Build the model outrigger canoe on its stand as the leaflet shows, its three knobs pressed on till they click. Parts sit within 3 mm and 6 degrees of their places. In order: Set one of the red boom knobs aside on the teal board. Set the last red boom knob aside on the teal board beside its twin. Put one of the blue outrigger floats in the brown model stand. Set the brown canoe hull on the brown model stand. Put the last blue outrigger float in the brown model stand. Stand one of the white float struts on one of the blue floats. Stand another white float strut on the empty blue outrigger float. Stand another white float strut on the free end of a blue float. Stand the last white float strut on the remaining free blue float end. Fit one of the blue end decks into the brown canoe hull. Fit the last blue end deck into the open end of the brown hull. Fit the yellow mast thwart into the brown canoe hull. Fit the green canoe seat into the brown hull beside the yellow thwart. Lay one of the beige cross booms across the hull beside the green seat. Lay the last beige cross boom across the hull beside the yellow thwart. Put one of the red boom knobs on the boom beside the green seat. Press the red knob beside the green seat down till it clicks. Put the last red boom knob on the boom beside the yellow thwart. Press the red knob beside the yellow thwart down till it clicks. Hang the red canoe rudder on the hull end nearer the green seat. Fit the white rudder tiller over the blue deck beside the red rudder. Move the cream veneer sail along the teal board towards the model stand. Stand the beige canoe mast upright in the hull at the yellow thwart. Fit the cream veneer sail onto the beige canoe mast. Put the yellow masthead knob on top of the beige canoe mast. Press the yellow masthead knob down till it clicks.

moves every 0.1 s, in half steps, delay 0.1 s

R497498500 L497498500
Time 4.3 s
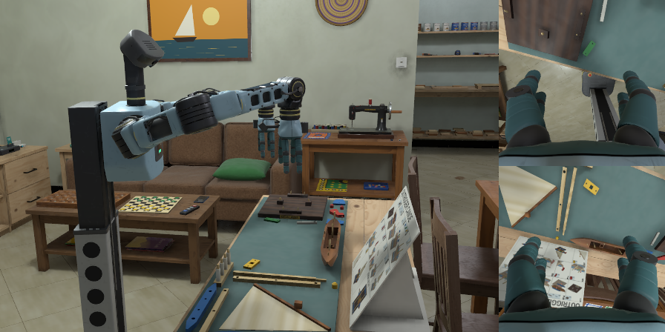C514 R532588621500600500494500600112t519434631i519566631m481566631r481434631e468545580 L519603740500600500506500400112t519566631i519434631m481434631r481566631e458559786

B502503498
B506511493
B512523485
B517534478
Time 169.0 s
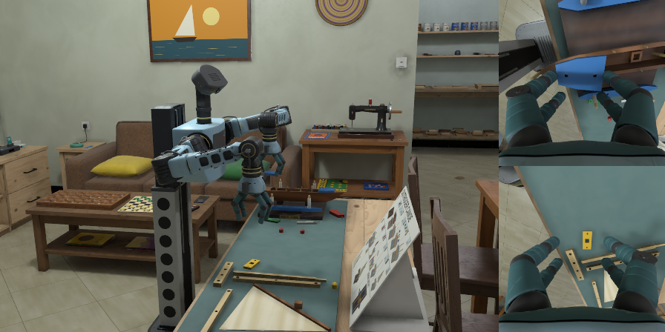C514 R504635640500600501588500453061t519461631i519538631m481539631r481461631e434600666 L522633776502600500594498467061t519536631i519459631m481466631r481532631e539585851

L463548496
L482540499500490503500
L493524501
hold
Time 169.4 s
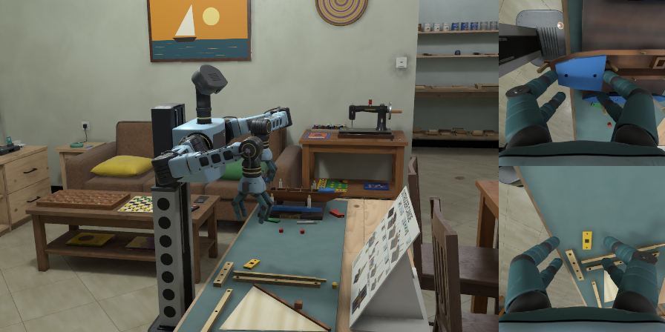C514 R504635640500600501588500453061t519461631i519538631m481539631r481461631e435600666 L515640775501600500598500478061t519536631i519459631m481466631r481532631e540586848

hold
hold
hold
L497512503
L497524503497500500500
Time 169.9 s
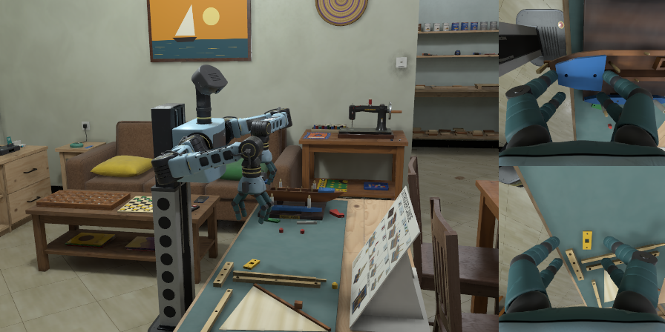C514 R504635640500600501588500453061t519461631i519538631m481539631r481461631e434600666 L515641775500600500598500478061t519536631i519459631m481466631r481532631e540587848

L497524503
L497514503
hold
hold
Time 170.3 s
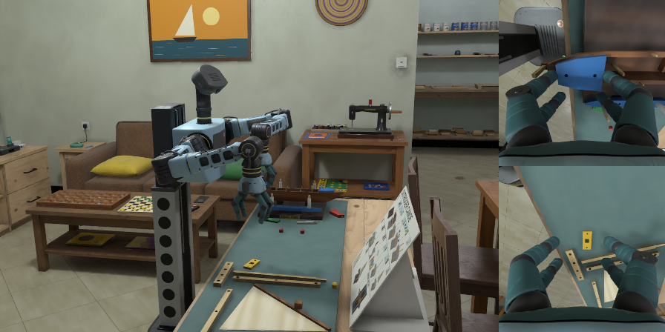C514 R504635640500600501588500453061t519461631i519538631m481539631r481461631e434600666 L515645775500600499598500478061t519536631i519459631m481466631r481532631e540588848

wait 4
L500502503502500499500
L500504503
L500508503
L498510501
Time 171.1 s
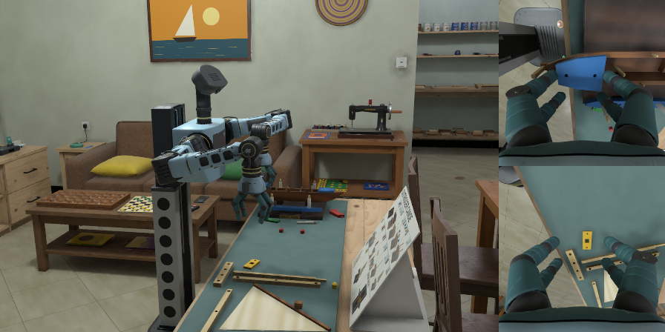C514 R504635640500600501588500453061t519461631i519538631m481539631r481461631e434600666 L515645775501600500598499478061t519536631i519459631m481466631r481532631e540588848

L497510503
L497510503
L497512503
L498510501
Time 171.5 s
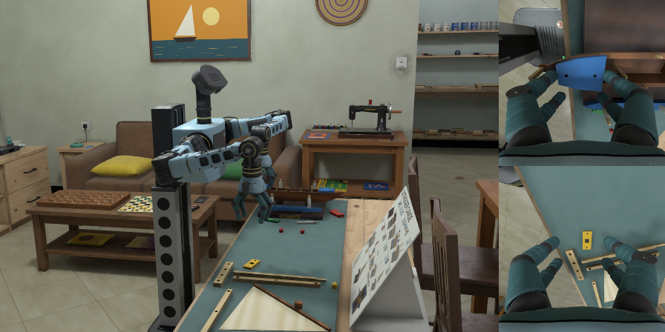C514 R504635640500600501588500453061t519461631i519538631m481539631r481461631e434600666 L515647775501600500598499478061t519536631i519459631m481466631r481532631e540589847

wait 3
Lt500497500i500505500
Lt500499500i500502500
Lt500501500i500499500m500499500r500501500
Lt500503500i500497500m500496500r500504500
Lt500505500i500495500m500494500r500506500
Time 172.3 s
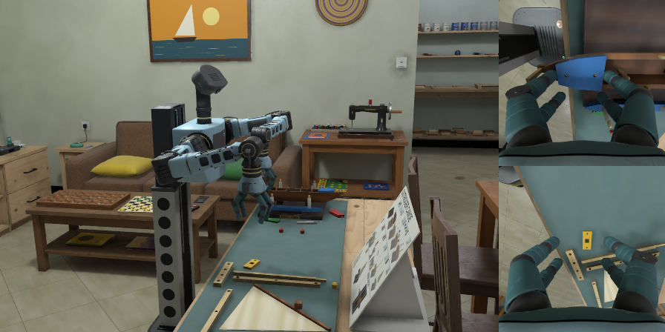C514 R504635640500600501588500453061t519461631i519538631m481539631r481461631e434600666 L515648775501600500598499478063t519537631i519458631m481466631r481532631e540590847

Lt500507500i500493500m500490500r500512500
Lt500505500i500496500
Li500501500
hold
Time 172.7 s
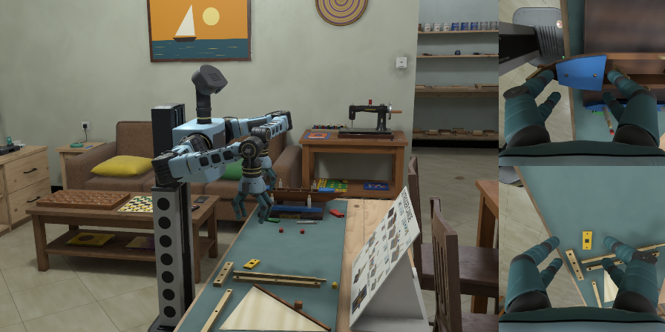C514 R504635640500600501588500453061t519461631i519538631m481539631r481461631e434600666 L515648775501600500598499478075t519544631i519453631m481457631r481542631e540590847

hold
R497524487t500512500i500488501m500488500r500512500 L499468506
R496550473 L503440513
R494576458t500504500i500497500m500496500r500504500 L518426547500504500500
R494588451499502498500t500504499i500492499m500492499r500508499 L536434586500510500500
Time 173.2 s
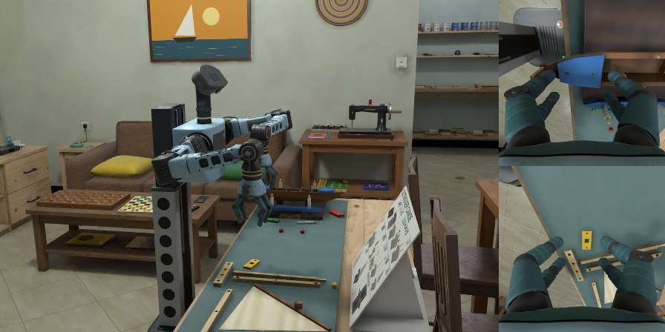C514 R504638638500600501588500453045t519469632i519531631m481532631r481468631e434600666 L515644776501600500598499478073t519544631i519455631m481456631r481544631e540588848

R493584457i500497500m500497500r500503500 L552454625500516500500
R494572467t500505499i500494499m500494499r500506499 L563476647500520500500
R496552480t500506499i500493499m500494499r500506499 L565490656501524502500
R497536490t500500501i500501500m500500501r500501500 L564496659503526500500
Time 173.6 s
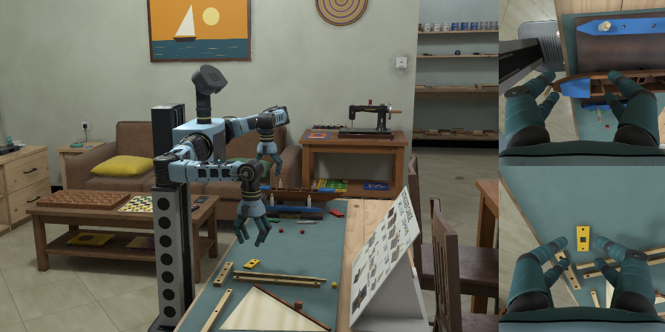C514 R503652631500600501588500452037t519473631i519526631m481527631r481473631e435601666 L523635792501600499596499471073t519544631i519455631m481456631r481544631e537587868

R497520497t500499501m500502501r500499501 L564498659503526500500
Ri500503501m500503501 L563498657503526500500
R498502501t500499500 L559498645503524500500
Rr500499500 L553498632503520500500
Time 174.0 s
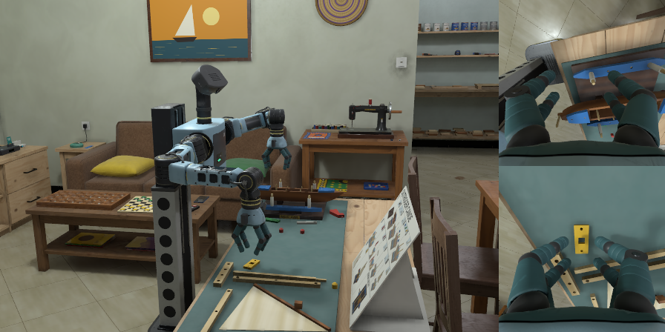C514 R503657629500600501588500452036t519474631i519526631m481526631r481474631e435601666 L535635817500600498591499458073t519544631i519455631m481456631r481544631e525592893

L545500610503514500500
L537500591503510500500
L526500567
L517500546502504499500
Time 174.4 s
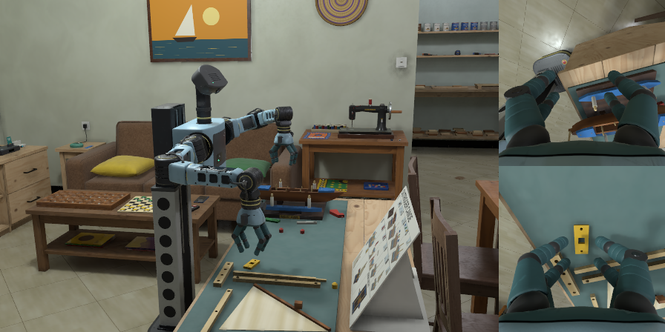C514 R503657629500600500588500452037t519474631i519526631m481527631r481474631e435601666 L543634836500600499586500449073t519544631i519455631m481456631r481544631e512596904

hold
hold
hold
L500500503
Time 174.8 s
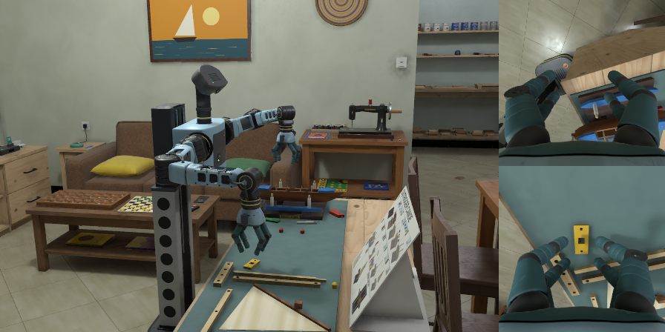C514 R503657629500600500588500452037t519473631i519526631m481527631r481473631e435601666 L545634841500600499585500448073t519544631i519455631m481456631r481544631e509596907

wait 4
R499498506
hold
hold
hold
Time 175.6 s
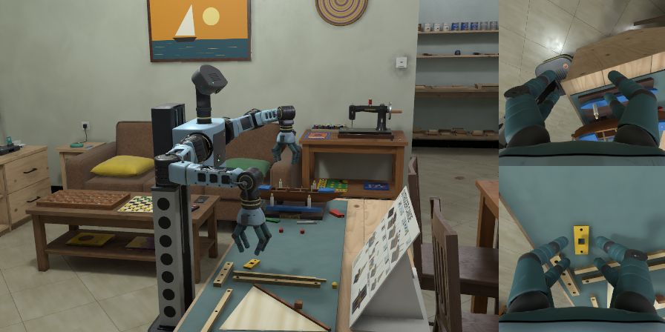C514 R503657630500600500588500452037t519473631i519526631m481527631r481473631e435601666 L546634841500600499585500448073t519544631i519455631m481456631r481544631e509596907

hold
R497522500
R497544500498500501500
R497556500
R497554500
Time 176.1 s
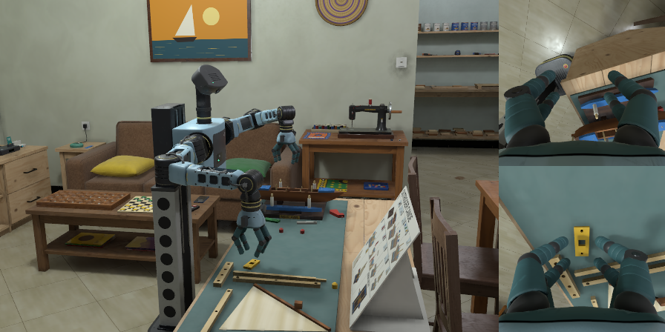C514 R503660630500600500588500452037t519473631i519526631m481527631r481473631e435601666 L546634841500600499585500448073t519544631i519455631m481456631r481544631e509596907

R497542503
R497530503
hold
hold
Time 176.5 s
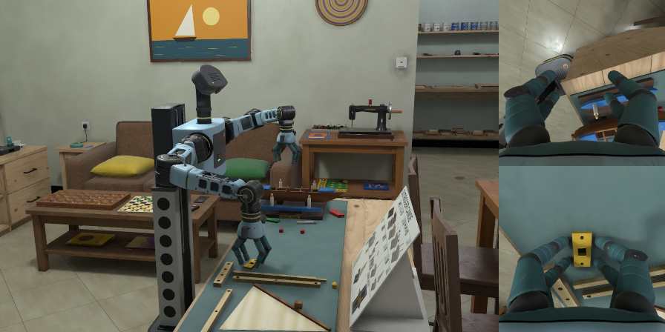C514 R503668629500600500588500452037t519473631i519526631m481527631r481473631e436602665 L546634841500600499585500448073t519544631i519455631m481456631r481544631e509596907

hold
hold
hold
Ri500501500
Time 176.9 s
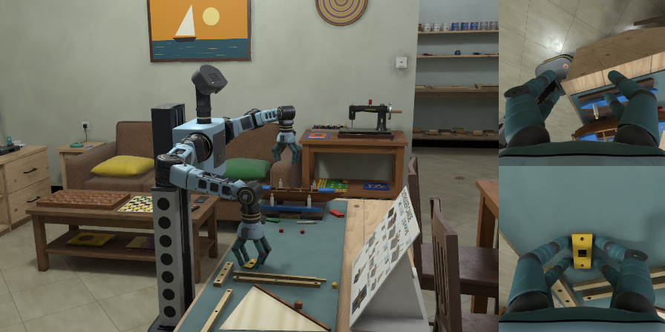C514 R503668630500600500588500452036t519474631i519526631m481527631r481474631e436602665 L546634841500600499585500448073t519544631i519455631m481456631r481544631e509596907

hold
hold
hold
hold
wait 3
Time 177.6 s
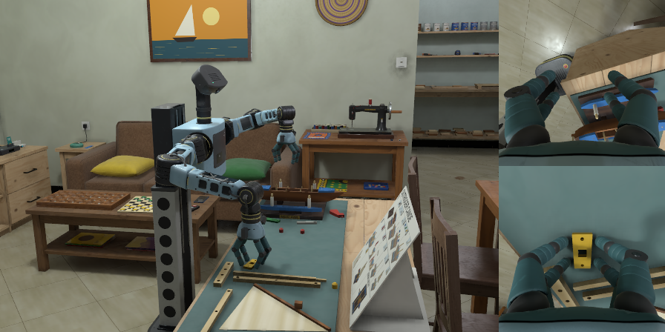C514 R503669630500600500588500452036t519474631i519526631m481527631r481474631e436602665 L546634841500600499585500448073t519544631i519455631m481456631r481544631e509596907

Rm500500499
hold
Rt500499500
Ri500501500r500499500
Rm500500501
hold
Rt500508500i500492500m500493501r500508500
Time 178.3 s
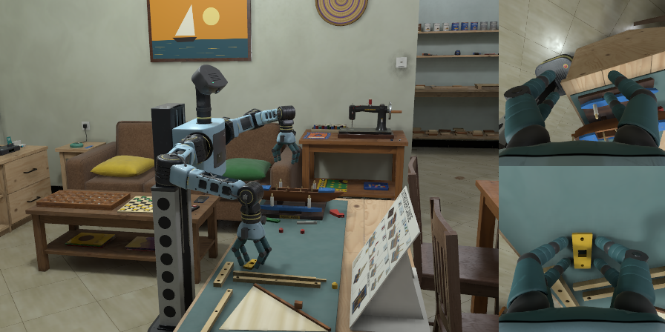C514 R503669630500600500588500452037t519473631i519526631m481527631r481474631e436602665 L546634841500600499585500448073t519544631i519455631m481456631r481544631e509596907

Rt500502500i500497500m500497500r500503500
Rt500504499i500494498m500494498r500507498
Rt500504499i500494498m500492498r500506498
Ri500494499
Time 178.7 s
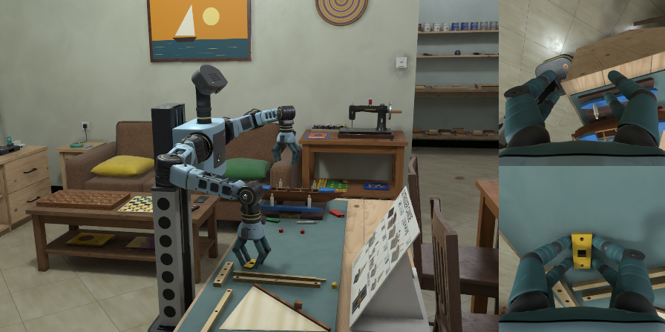C514 R503669630500600500588500452028t519477630i519521630m481523631r481479630e436602665 L546634841500600499585500448073t519544631i519455631m481456631r481544631e509596907

hold
hold
Rm500497499r500504499
hold
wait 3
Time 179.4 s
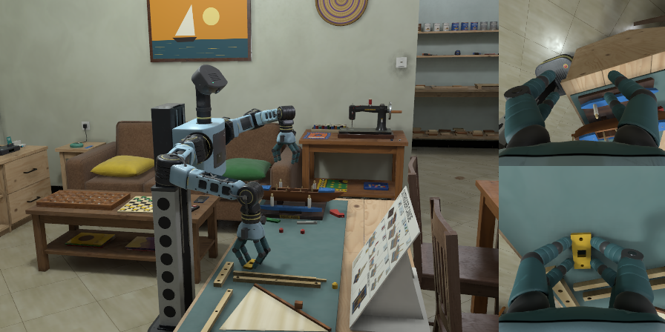C514 R503669630500600500588500452025t519479630i519520630m481521630r481480630e436602665 L546634841500600499585500448073t519544631i519455631m481456631r481544631e509596907

hold
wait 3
R498480501
R500460503
R505440519
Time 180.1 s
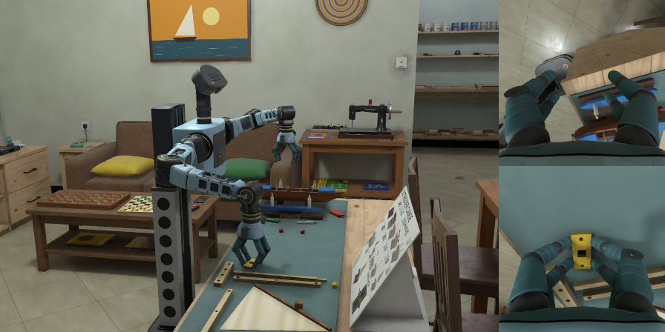C514 R503668630500600500588500452025t519479631i519520631m481521630r481480630e436602665 L546634841500600499585500448073t519544631i519455631m481456631r481544631e509596907

R514432543
R528442585500498500500
R543456622500496500500
R551468649501492502500
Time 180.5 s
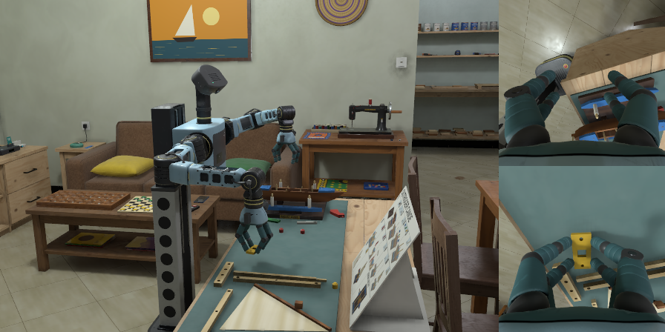C514 R506658638500600499588500453025t519479631i519520631m481521630r481480630e434601666 L546634841500600500585500448073t519544631i519455631m481456631r481544631e509596907

R556472661501492502500
R555474666501490502500
R555474666503490500500
R555474666503490500500
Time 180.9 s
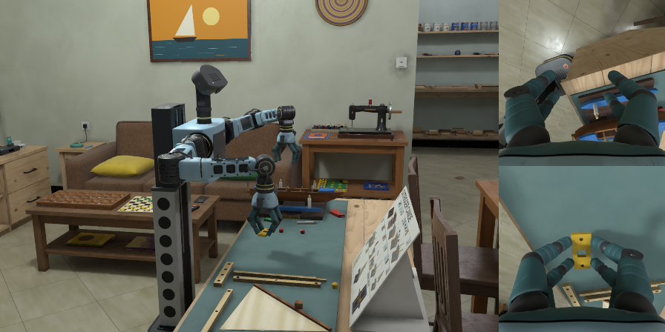C514 R516653663499600499590500457025t519479631i519520631m481521630r481480630e438600665 L546634841500600500585500448073t519544631i519455631m481456631r481544631e509596907

R556474668503490500500e587476502
R556474668502488499500e602468508
R556474668502488499500i500496499r500503500e613464516
R557474665502488499500e618462525
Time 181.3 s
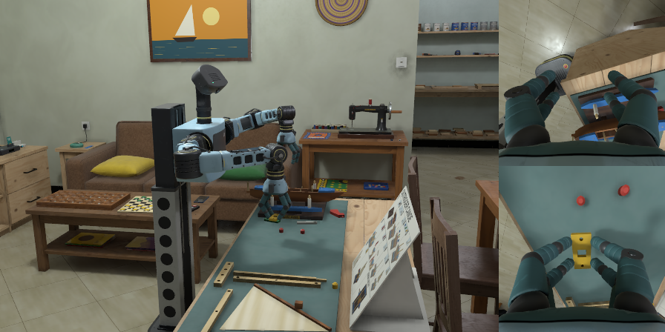C514 R526649690500600499593500463025t519479631i519520631m481521630r481480630e452597665 L546634841500600500585500448073t519544631i519455631m481456631r481544631e509596907

R555474666503488500500
R555474666503488500500r500504499
R555474666503488500500
R556474668502490499500e628466582
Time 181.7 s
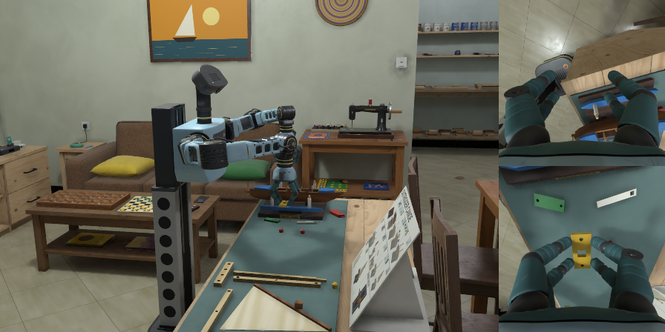C514 R536645716499600499595500469024t519479631i519520631m481521630r481480630e472591670 L546634841500600500585500448073t519544631i519455631m481456631r481544631e509596907

R556474668502490499500e625470597
R556474668503490497500e615474607
R555474666503490497500e605476620 L497498500
R553476661503492497500
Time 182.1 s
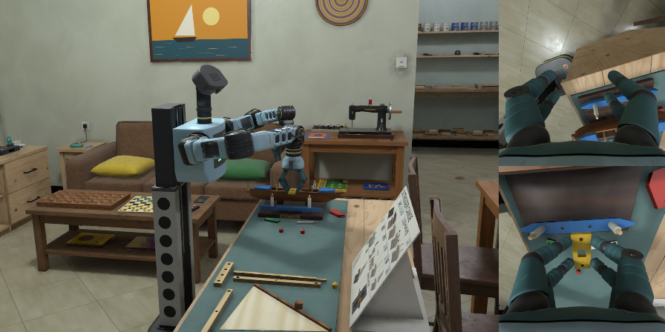C514 R546641743499600499597500474024t519479631i519520631m481521630r481480630e493586684 L546634842500600500585500448073t519544631i519455631m481456631r481544631e509596907

R548478649502494499500
R540490625502494499500
R531504598
R519516562
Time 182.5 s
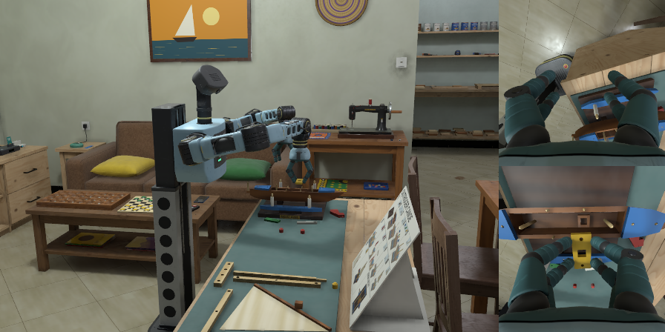C514 R554638766499600499598501478024t519479631i519520631m481521630r481480630e507583704 L546634842500600499585500448073t519544631i519455631m481456631r481544631e509596907

R510522531
R503518510
hold
R497504500502500499500
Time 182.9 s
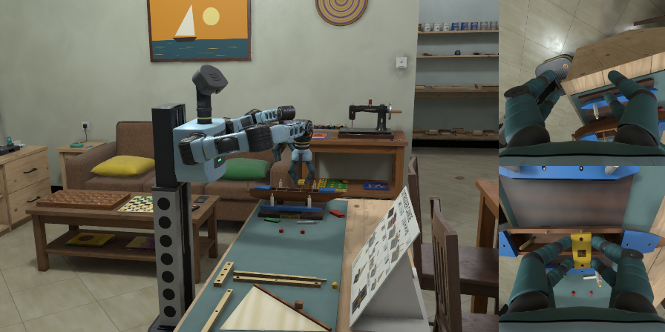C514 R556641772499600499598500479024t519479631i519520631m481521630r481480630e511585711 L546634842500600499585500448073t519544631i519455631m481456631r481544631e509596907

hold
hold
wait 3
R499500496
R498500494
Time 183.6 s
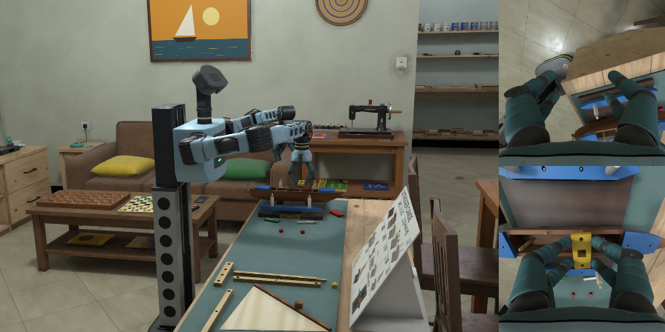C514 R556641772500600500598500479024t519479631i519520631m481521630r481480630e511585710 L546634842500600499585500448073t519544631i519455631m481456631r481544631e509596907

hold
hold
hold
hold
R497510500500504500500
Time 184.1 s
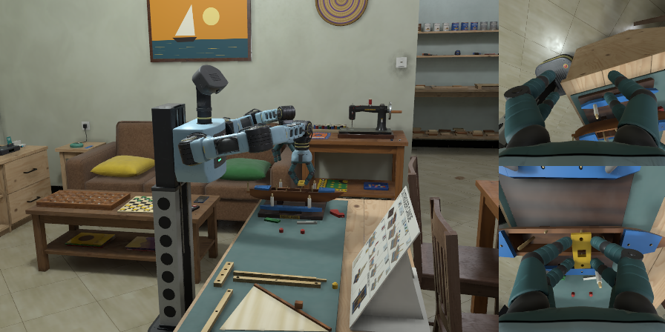C514 R556641771500600500598500479024t519479631i519520631m481521630r481480630e510586710 L546634842500600499585500448073t519544631i519455631m481456631r481544631e509596907

R496520498500506497500
R496520498
R496512498
hold
